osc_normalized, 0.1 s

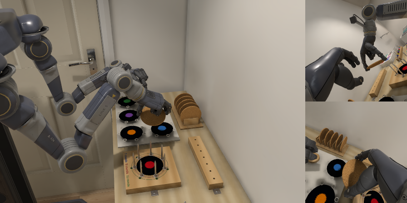R 516 -3 168, 1 33 -95, 100 -1 0, 94, tips 15 -8 124, 23 100 126, 6 101 125, -10 41 59, -22 41 53. L 490 119 202, 43 -71 -55, -17 54 -83, 34, tips 15 -23 124, 24 -71 125, 7 -71 125, -10 -40 65, -22 -39 59. Base. Camera 402 -830 704, 12 86 -50, 99 -15 -3

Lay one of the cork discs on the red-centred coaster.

[-0.026, -0.103, -0.019, -0.088, 0.010, -0.057, -0.64, 0.000, 0.000, 0.000, 0.000, 0.000, 0.000, 0.000, 0.000, 0.000, 0.000, 0.000, 0.000, 0.000, 0.000, 0.000, -0.021, -0.020, -0.025, 0.051, 0.058, 0.043, 0.15, 0.000, 0.008, 0.000, 0.000, -0.007, 0.000, 0.000, -0.011, 0.000, 0.000, 0.000, 0.000, 0.000, 0.000, 0.000, 0.000, 0.000, 0.000]
